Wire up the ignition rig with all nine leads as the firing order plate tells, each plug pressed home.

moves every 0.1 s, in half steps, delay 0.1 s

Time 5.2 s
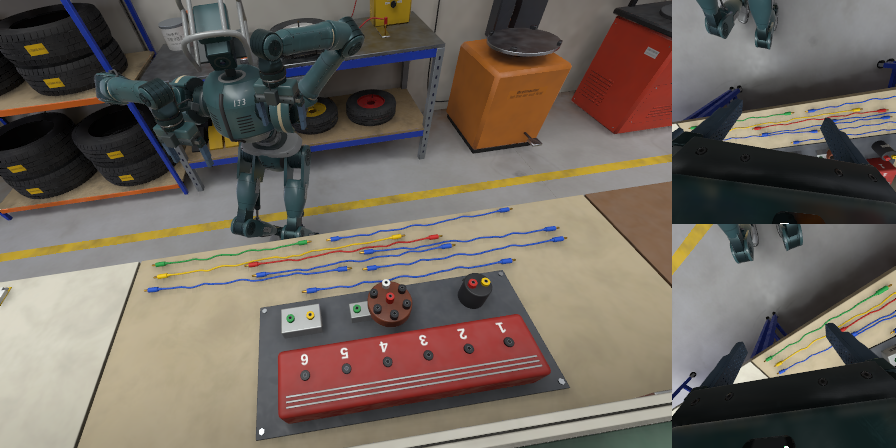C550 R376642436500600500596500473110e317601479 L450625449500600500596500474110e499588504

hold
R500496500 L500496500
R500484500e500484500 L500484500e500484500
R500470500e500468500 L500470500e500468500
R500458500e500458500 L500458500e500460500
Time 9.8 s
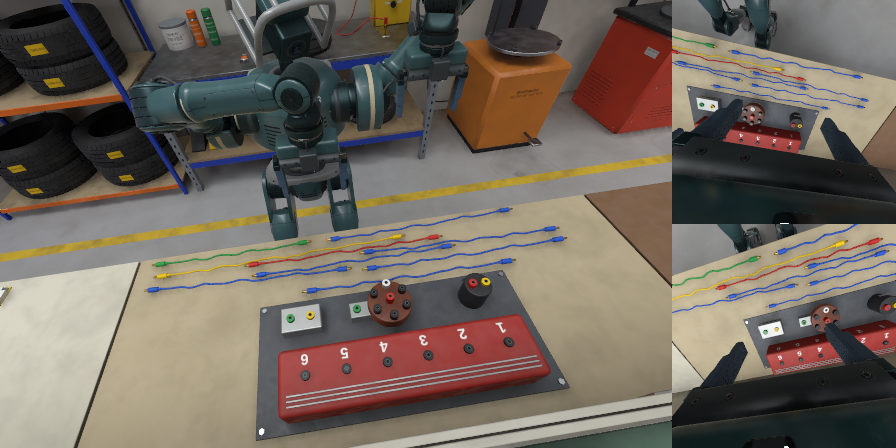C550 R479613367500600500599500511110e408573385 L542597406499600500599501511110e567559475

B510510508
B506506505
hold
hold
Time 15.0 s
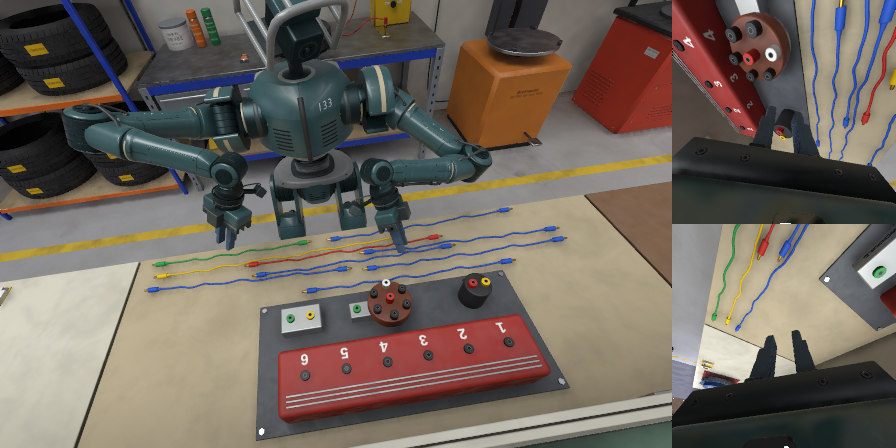C550 R412654363465592480578517440023e361584391 L527670366533587463531527591023e577640412

R404552503487528510500e443556532 L449534516509484487500e444452432
R404552503487528510500e442566537 L449534516509484487500e437462437
R404552503487528511500e446570542 L449534514509484487500e430470445
R406552502487526511500e453570546 L449534514509484489500e424480452
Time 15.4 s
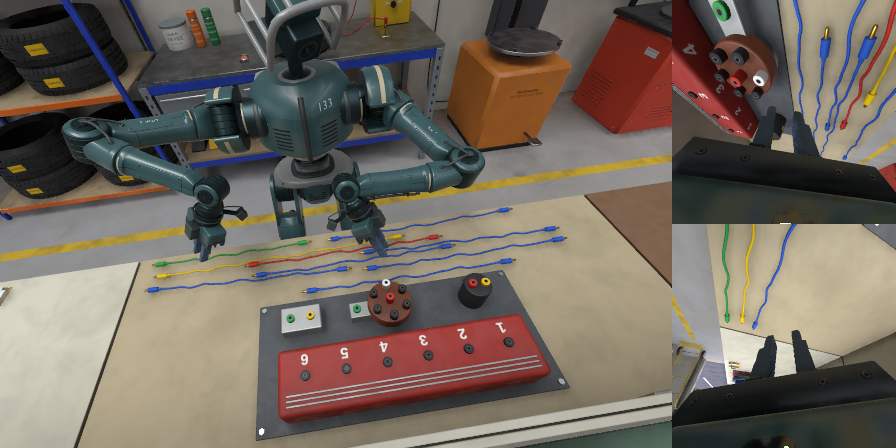C550 R391666364454587480562515423023e348596398 L516678369546585473522518596023e565630397

R403552501489526511500e457562551 L449532514507484489500e419486459
R403552501487528510500e466554552 L449532514507484487500e418494465
R406552502487528510500e471548549 L447534514509484487500e416500471
R406552502487528511500e479538545 L447534514509486487500e417496477
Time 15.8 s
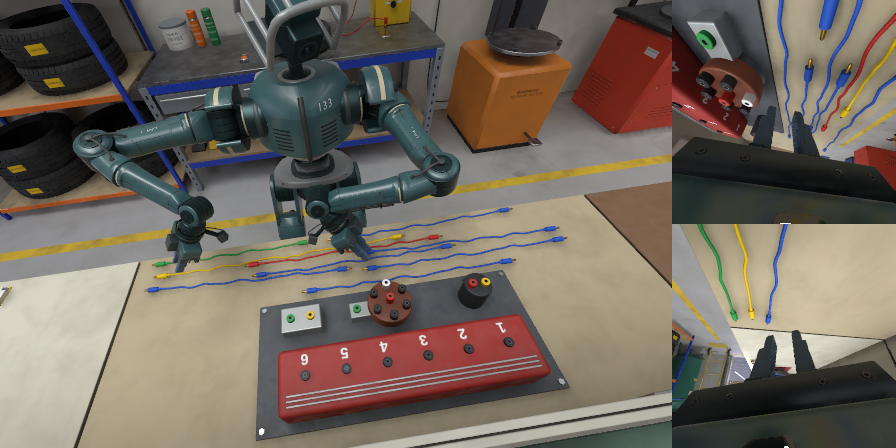C550 R369678364444581483543512411023e339610409 L505685372557581485511511599023e547627387

R404552503487526511500e484528538 L449532514509486487500e413490481
R406550502487526510500e489520529 L449532514509484487500e414492487
R414548502489524509500 L451530511507484489500e417496493
R424542502489522509500 L459526511507488491500e425500498
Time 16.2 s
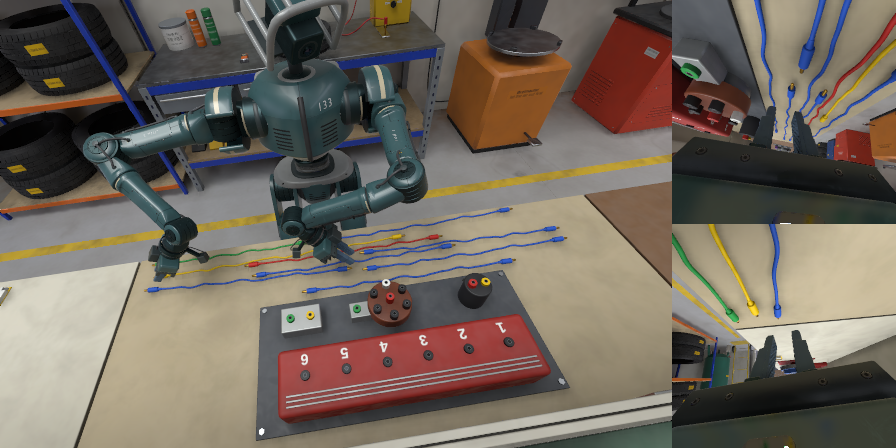C550 R348689365434575489523505403023e335616417 L494693375566575497500503600023e527626383

R446530502492516505500 L471520507505492493500e448500502
R468518502494510503500 L483512506504494496500e466498502
R486508502 L492506503e488500501
R496502500
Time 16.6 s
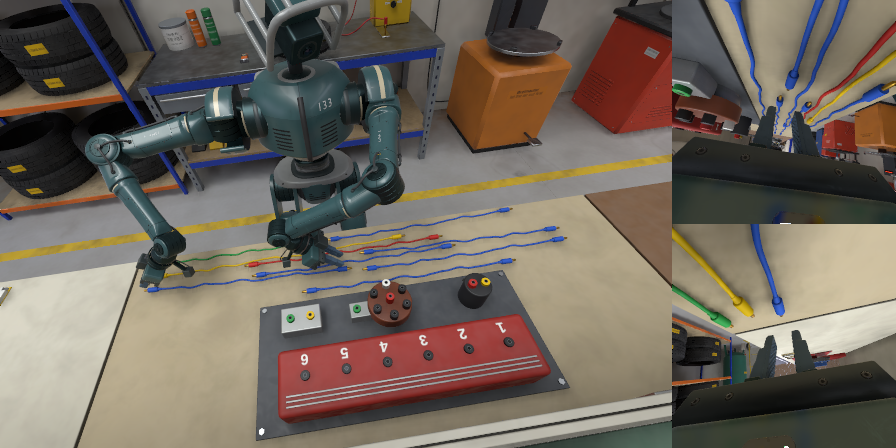C550 R336696365430571493510501401023e335618418 L487697376571571505493500600023e515626383

L500500500
hold
R500502500 L500504500
R500516500500502500500e503510492 L502518500e492498501
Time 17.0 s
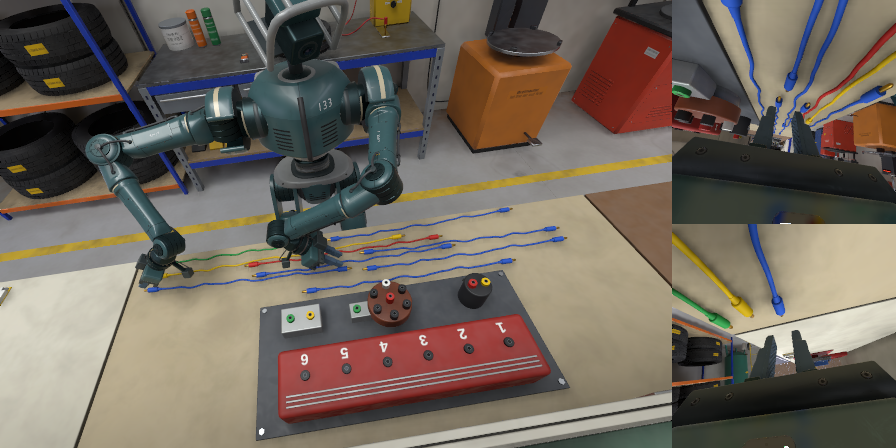C550 R335697365430571493509500400023e335618419 L486697377571570506492500600023e515626383

R502532500500504500500 L504534502e488498501
R502548498 L504550502498498500500e484516504
R502554498500502500500 L502560502
R500542500 L502546502
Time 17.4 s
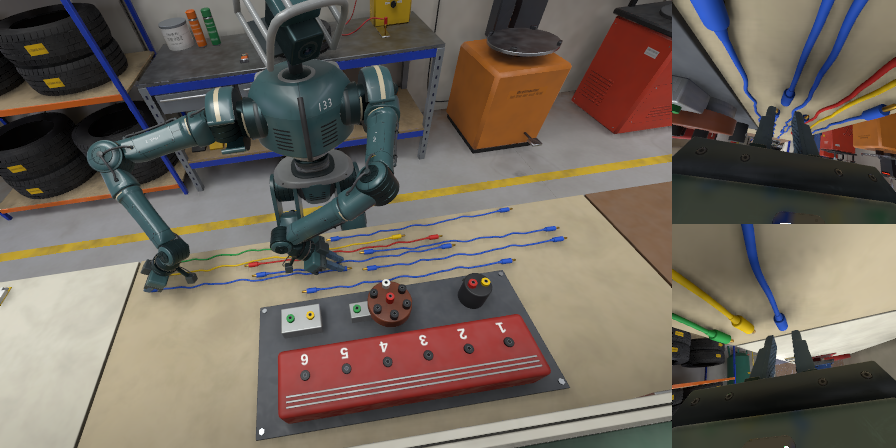C550 R335705365429571495507500400023e336620415 L487706377571570506491500600023e512627383

R500522500 L500524500
R500508500 L500508500
hold
hold
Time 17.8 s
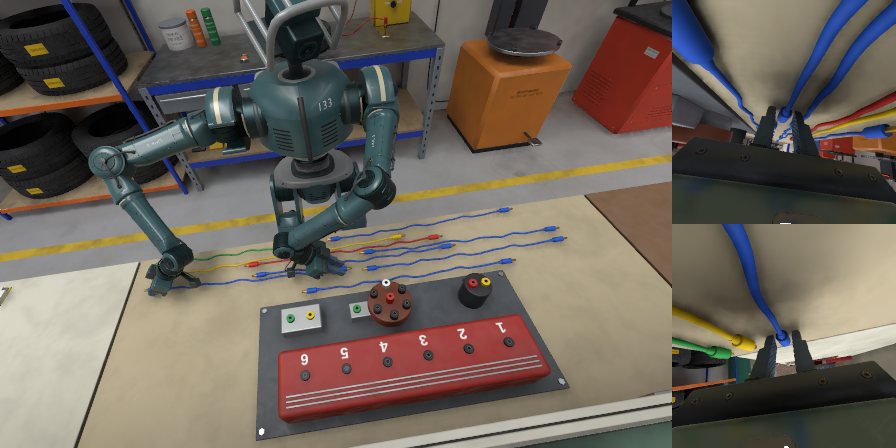C550 R335709365429571495507500400023e338622411 L487711377571571506492500600023e511631384

R500500500500500500477 L500500500500500502477
hold
hold
L500500500
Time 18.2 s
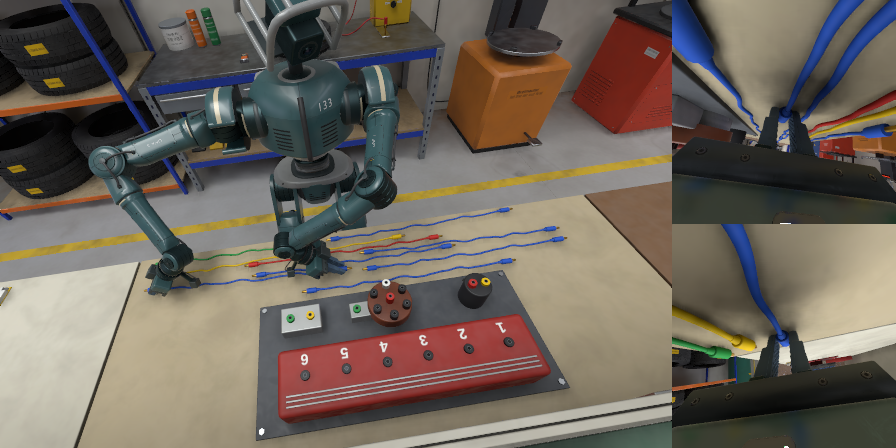C550 R335709365429571495507500400015e338622411 L487711377570571506492500600015e511631384

R502498500
R502488502500500498500 L498492500500500502500
R506476499500502496500 L496480500498500504500
R514456496499504490500 L496462498497498510500
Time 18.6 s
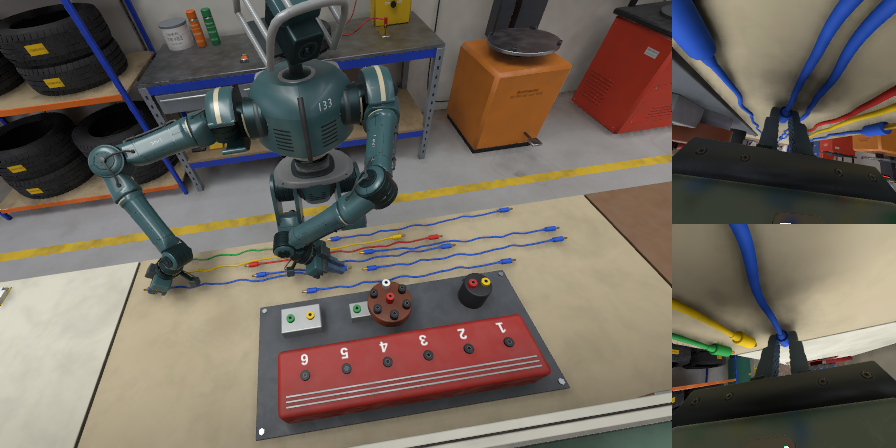C550 R335708365430571495507500400014e337621412 L487710377569572506492500600014e512631384

R525438491498504486500 L496448496498498516500
R540428481498504480500 L501442492496496521500
R555424470495506474500 L509440487494496523500
R566426462495508470500 L516442482493496527500
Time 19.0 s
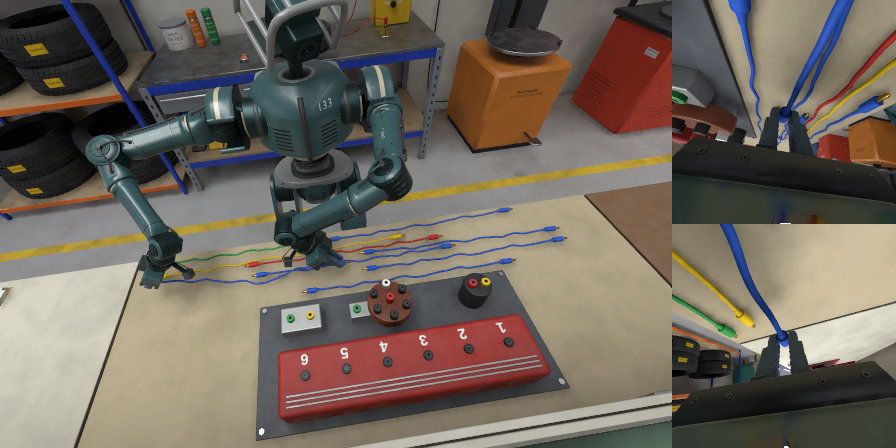C550 R342694362440580496504497400014e335618418 L487698376559581504489502599014e520622382

R570428458495508470500 L522444479493494529500
R574430456495508470500 L526444477493494531500
R576432455494508468500 L526444477493496531500
R575436453494508468500 L524446479493496529500
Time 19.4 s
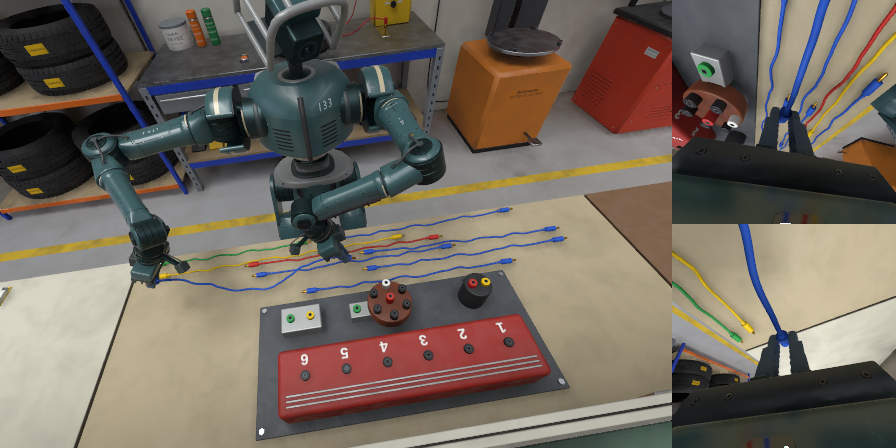C550 R358678353459591495496493400014e336615415 L492685371539592501485505599014e538612384

R579446453494508468500e520474462 L524446479493496529500
R585462448494508468500e523478455 L525450475493496531500
R591474446494508468500e527484453 L529456473493496531500
R595488445494506468500e531492450 L535468468493496529500
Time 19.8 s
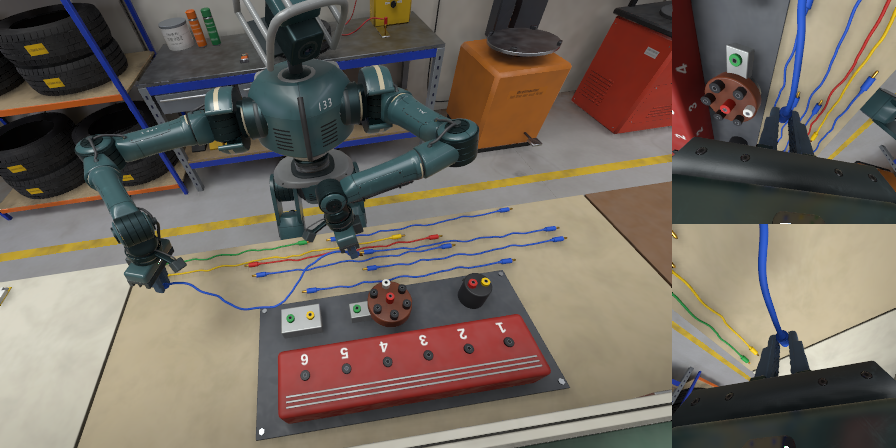C550 R377667342482598493488491401014e340611406 L497674366517599497480507598014e556607390

R596494443494506468500 L538478464495496529500
R598496443494508468500 L542488459495494531500
R598496443492508469500 L545496455493494531500
R598496443492506469500 L547498454491496531500
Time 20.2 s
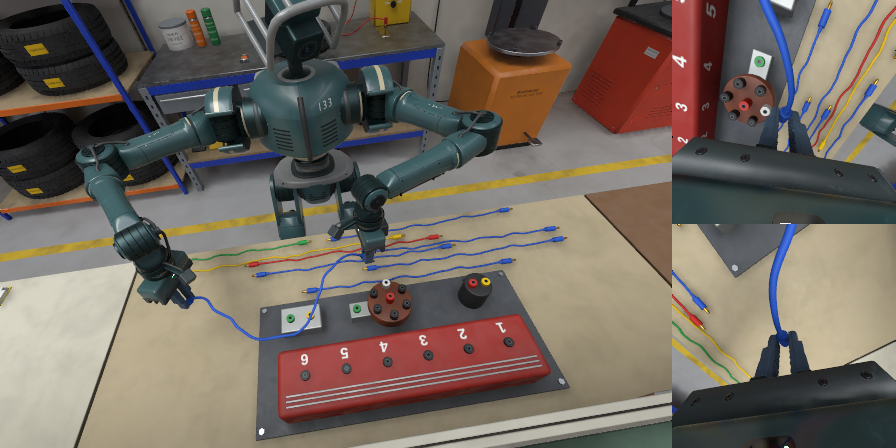C550 R398665329505599490481491402014e348610395 L506670357494600492475506597014e571608400

R596494443494506468500 L547498454491496531500
R596496443494508468500 L547496454493496529500
R598496443492508469500 L545496455493496529500
R598494443492508469500e546514463 L545496455493496531500
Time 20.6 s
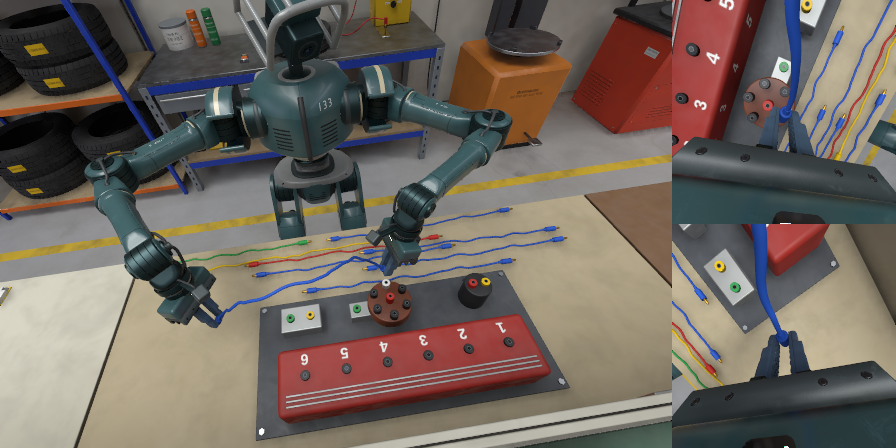C550 R420664317528595485473493404014e357612385 L517669347472595486471505595014e581614410

R598494443492508467500e548514464 L545496455493496531500
R596496443492508469500e552516464 L543498455493494531500
R596498443494508468500 L535502456493494529500
R595506445495506470500 L516512460493496527500
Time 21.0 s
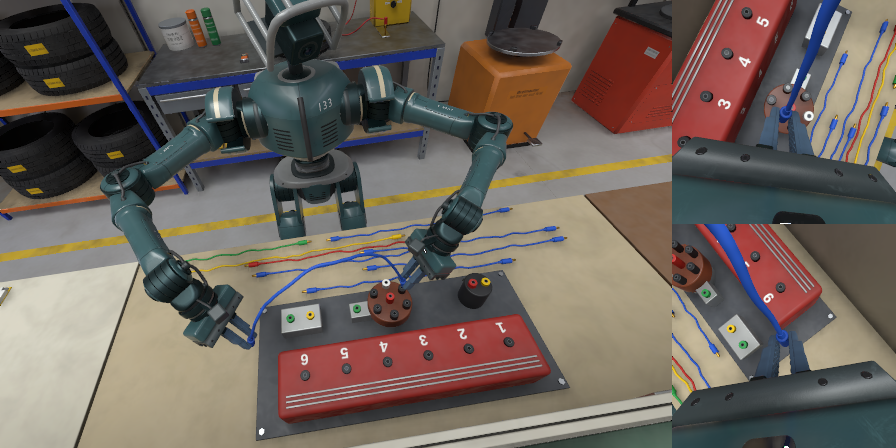C550 R442663304549585479466496406014e369615377 L527668337451585480466503594014e585619416

R589520452493506475500 L494526464493496525500
R578536461494506481500 L471538471494496521500
R565546469496504484500 L457542479496498517500
R546540479497502490500 L464534486497498512500
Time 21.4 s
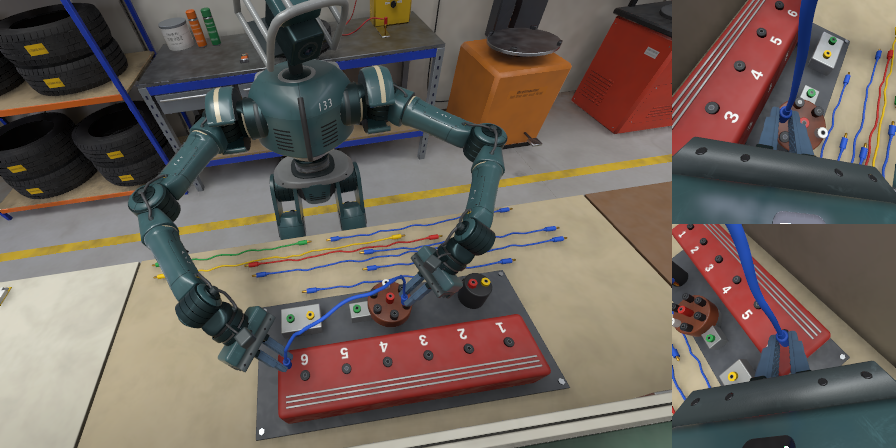C550 R459667295561575474462499407014e383623371 L525674331439575475463501593014e584627415

R527528489497502494500 L477520491497498508500
R511512495 L489508495
hold
hold
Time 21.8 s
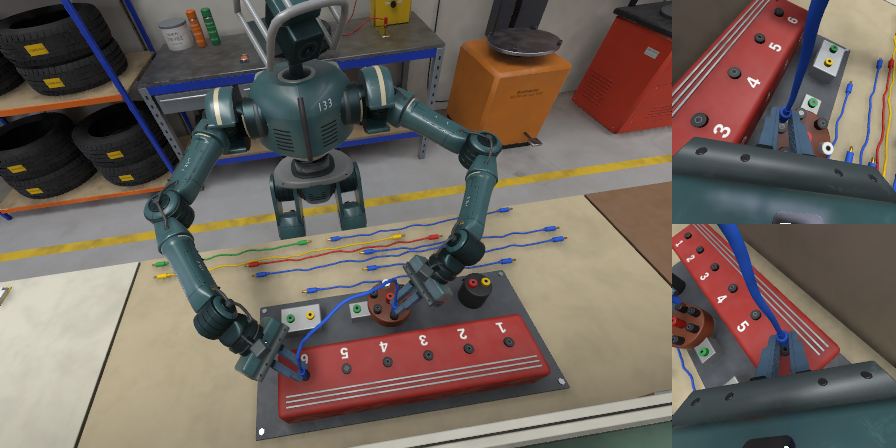C550 R466673292565571472461500408014e389628369 L520679328434570473462500592014e582631413

L500500502
hold
hold
hold
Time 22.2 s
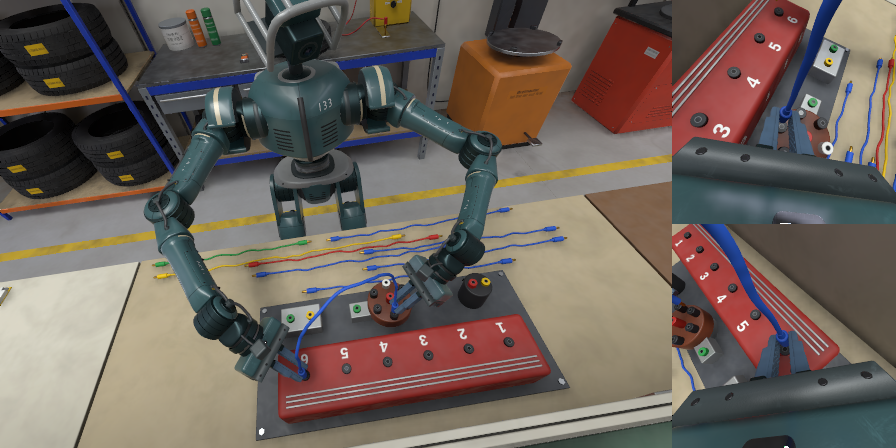C550 R466673292565571472461500408014e389628369 L520679328435570473462500592014e582631413

hold
hold
hold
hold
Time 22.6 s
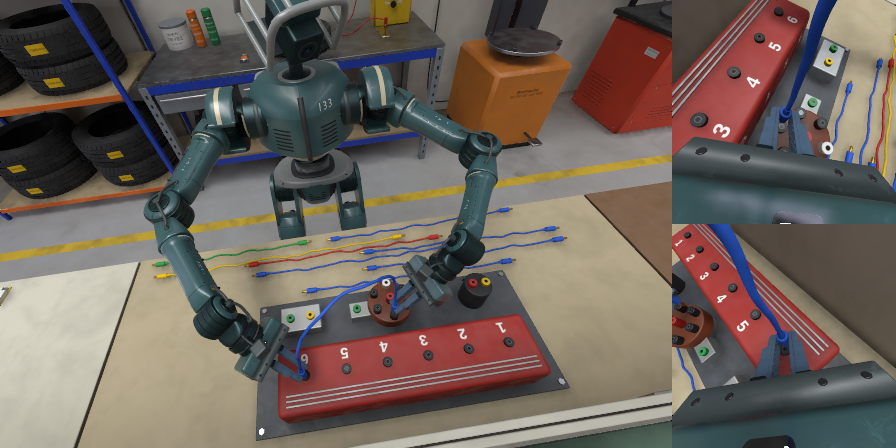C550 R466673292565571472461500408014e389628369 L520679328435571473462500592014e582631413

hold
R498504504 L502506504
R499508508 L503510508502502500500
R499510510500498498500 L503512508
R499508508 L503512506
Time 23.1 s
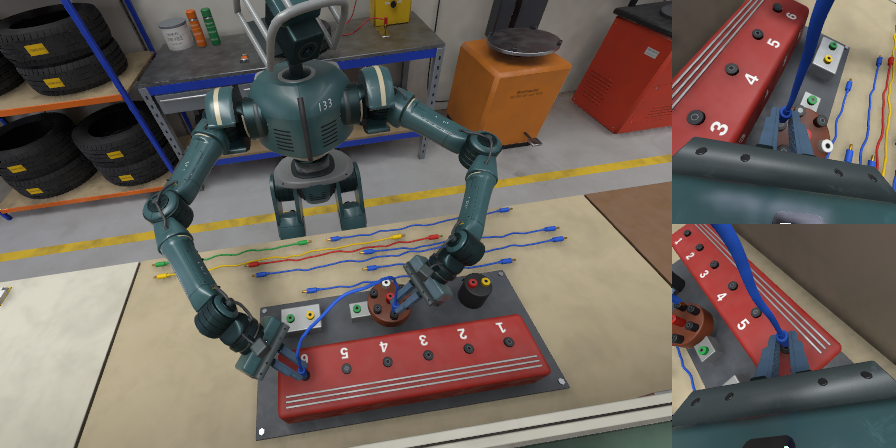C550 R466674293565571472461500408014e388628370 L520680329434571474463500593014e582631413

R498508504 L505512506
R500506504 L502510504
R500510502 L500510502
R500514500 L500514500
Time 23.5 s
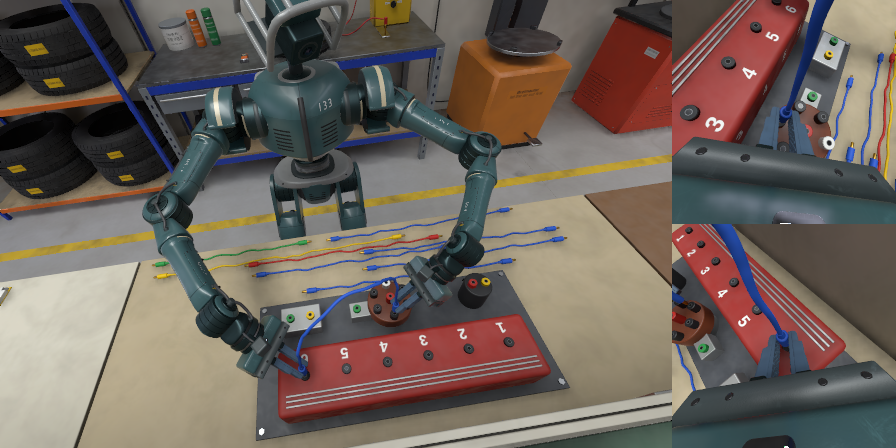C550 R466676294566570473462500408014e387630370 L521683330434571474463500593014e582632414

R500520500 L500522498
R500526500 L500526500
R498536502502500504500 L502536502502500498500e496506496
R498540504505500506500 L502544502504500496500
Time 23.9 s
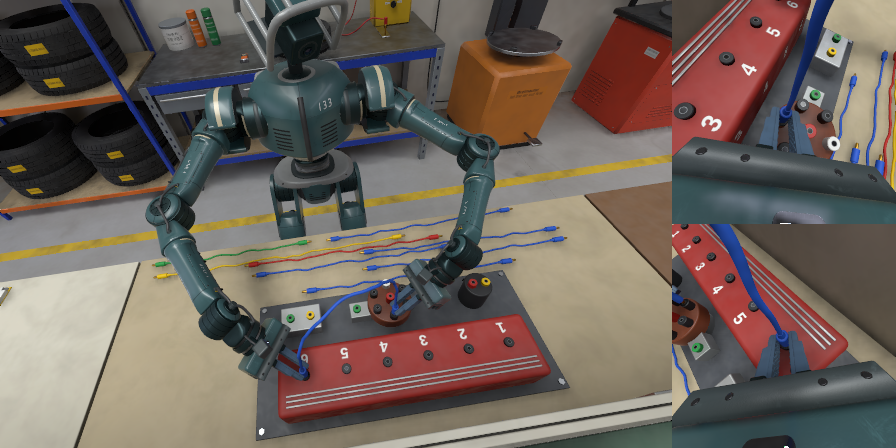C550 R466679294566570472461500408014e388632370 L521686330434570473463500593014e582634414

R498542504505500506500 L502544502505500493500
R498544504 L502548502
R496540504507498507500 L502542504505500493500
hold
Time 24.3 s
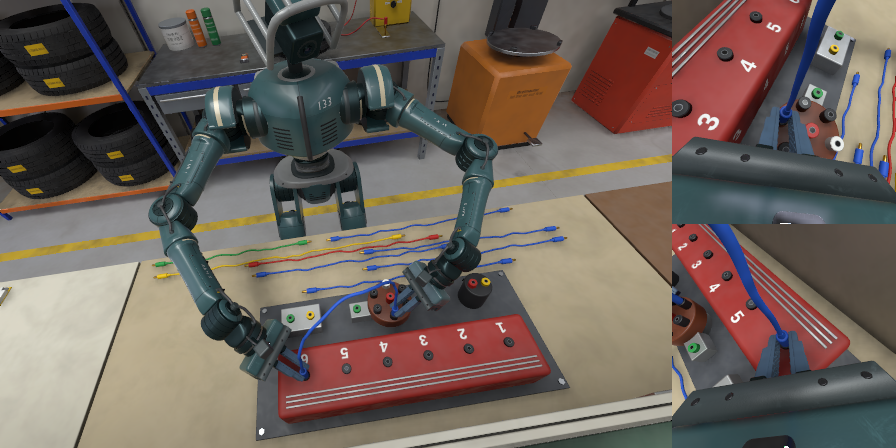C550 R466681294566569471461499408014e389633371 L521688330434570473462501593014e581634413

hold
hold
hold
R498520502505498506500 L502522502506500495500
R500504502504498502510 L500504502504500498510
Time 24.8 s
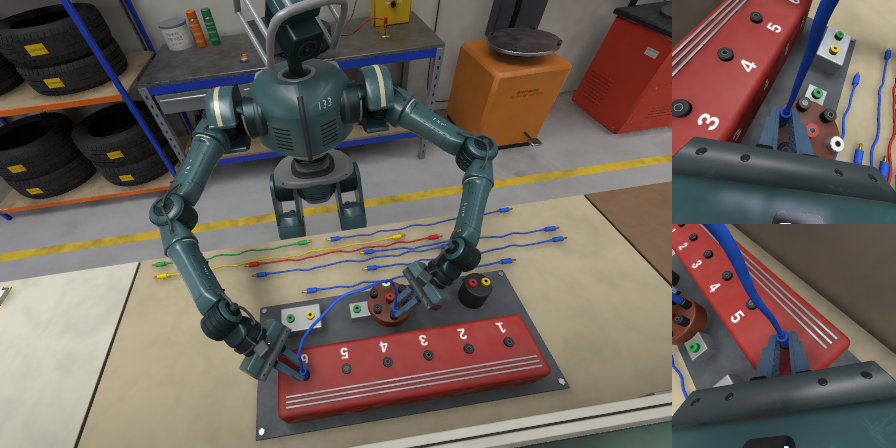C550 R466681294566569472461500408014e389633371 L521688330434570472462501592014e581635414

R500500502502500502509 L500500502502502498509
hold
L500496500500500500500
R498498500
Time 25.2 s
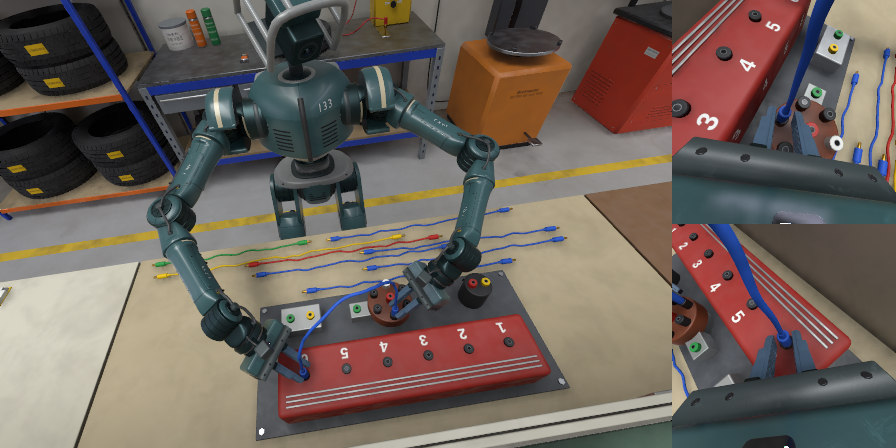C550 R466681294566570472461500408023e388633371 L521688330434570474463500593023e582634414

R492496503 L506496503
R485488506 L515488506
R471476511500498502500 L527478511502500498500
R458468517501498506500 L540470516501500494500
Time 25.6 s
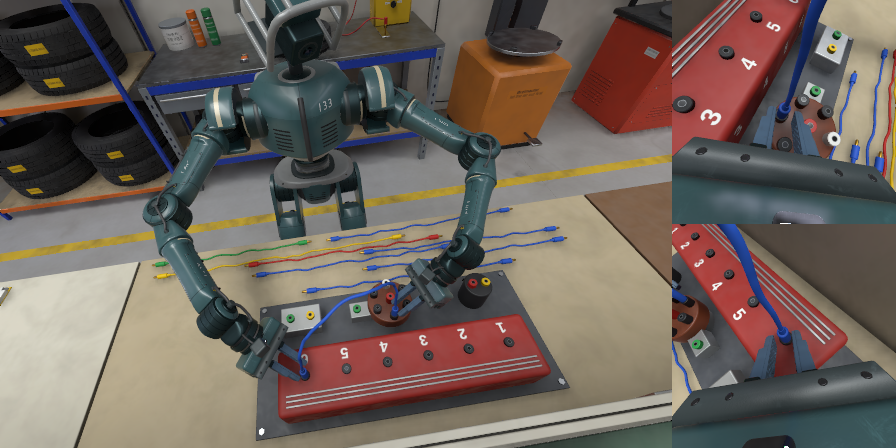C550 R464679295566570472461500408023e386632371 L522687331434570474462500593023e582634415

R446466524501496512500 L548466519503502488500
R439468529504494520500 L555468522506502481500
R441480533505492528500 L553478526507504473500
R450496538506492532500 L547490527509504469500
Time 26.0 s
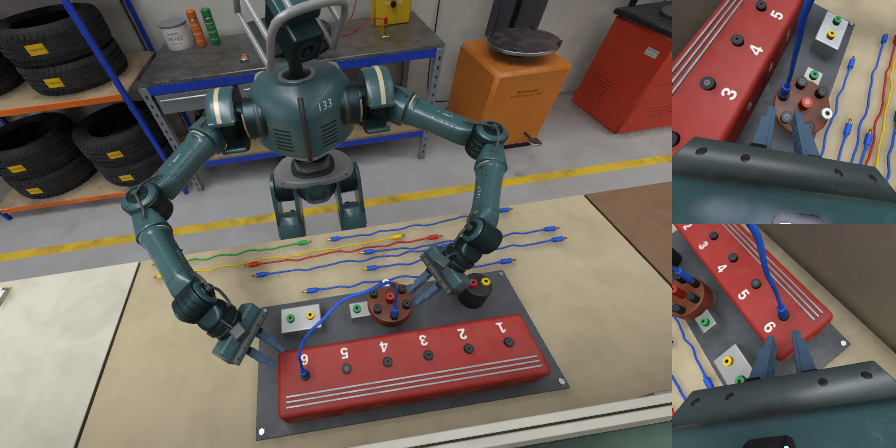C550 R451671300558578476464497407023e376625374 L534679336442578477464501593023e587628419

R460510541506490534500 L539502528508504467500
R468518542504490536500 L534512530508504467500
R470522542504490536500e498472500 L530518531508504467500
R471522544506490534500e502474498 L526520531510504467500
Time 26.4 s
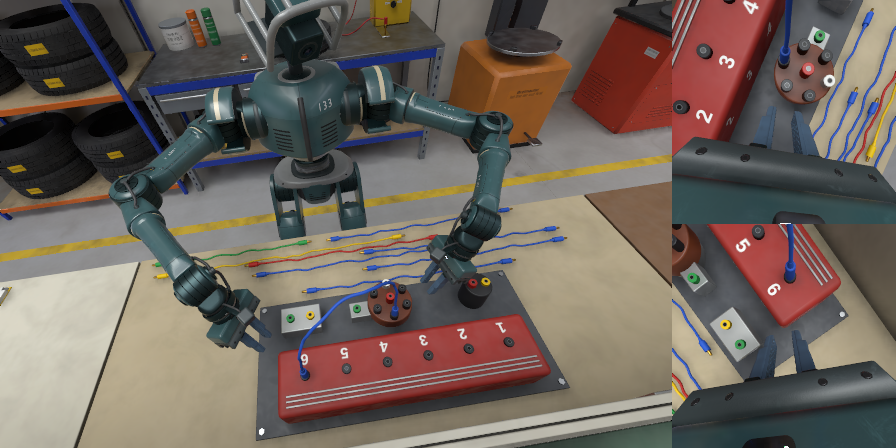C550 R443673308540590481472493404023e372618375 L542679341460590483467503594023e589622421

R473524543506492534500 L524520532510506465500
R473524543504492536500 L524520532508506465500
R473524543504490536500 L525520529508504467500
R473522543506490534500 L526520531508504467500
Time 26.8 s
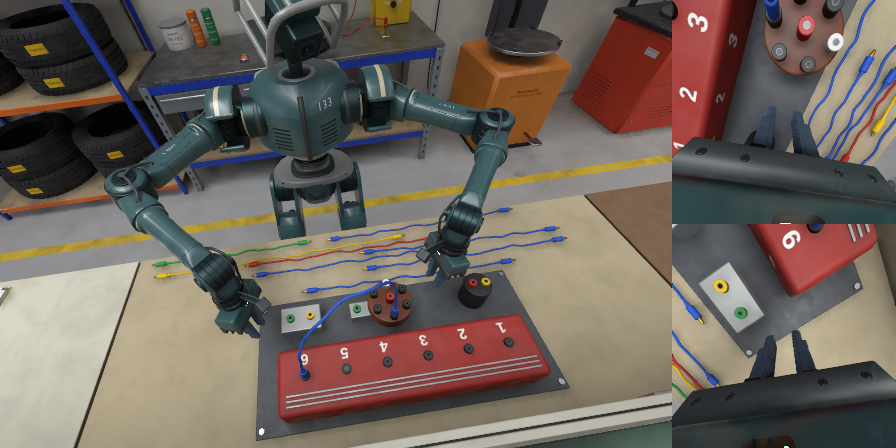C550 R436679319512598487482489402023e373613374 L548684349488599491472505596023e588619420

R472522541506490534500 L524520532508504467500
R472522541506490534500 L524518532508504467500
R473524543506490534500 L525518529508504467500
R475522543504490536500 L523520530508504467500e490490483
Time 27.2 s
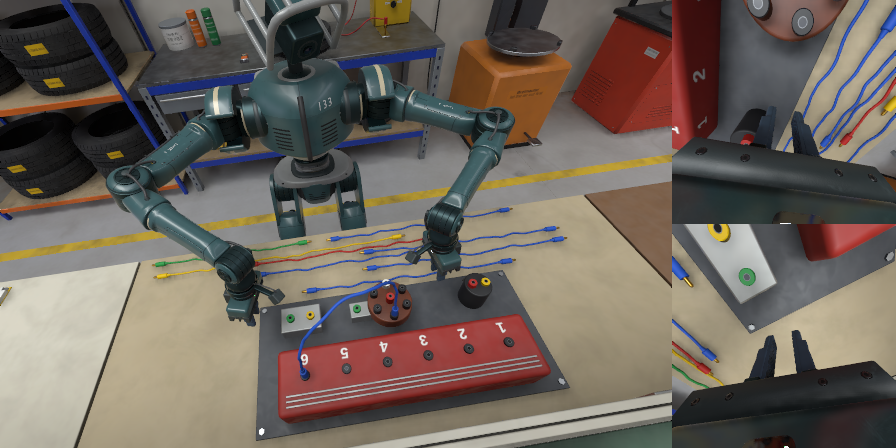C550 R431684327490599490491489401023e376611373 L553688356510599497476505597023e587618419

R475522543504492536500e527494489 L524520532508504467500e490492483
R473522543504492534500e527494489 L526518531508504467500e488504481
R473522543506490534500 L524518532510504467500
R473524543506490534500 L524518532510504467500
